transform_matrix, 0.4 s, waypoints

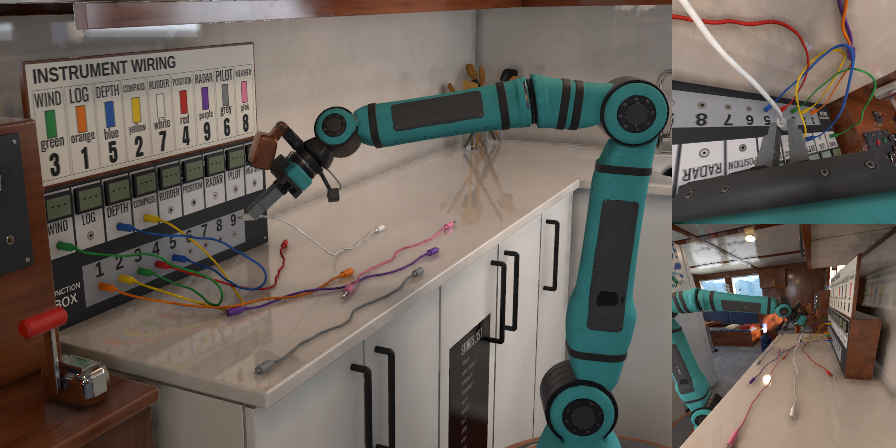R 668 264 150, 58 49 -64, -64 76 0, 12. Camera -210 1647 541, 44 -86 -25, -89 -45 -2
matrix: -0.493 -0.645 0.584 0.668 -0.414 0.764 0.495 0.264 -0.765 0.002 -0.644 0.150; gripper: 0.012

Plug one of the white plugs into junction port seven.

matrix: -0.629 -0.219 0.746 0.710 -0.140 0.976 0.169 0.238 -0.765 0.002 -0.644 0.115; gripper: 0.000
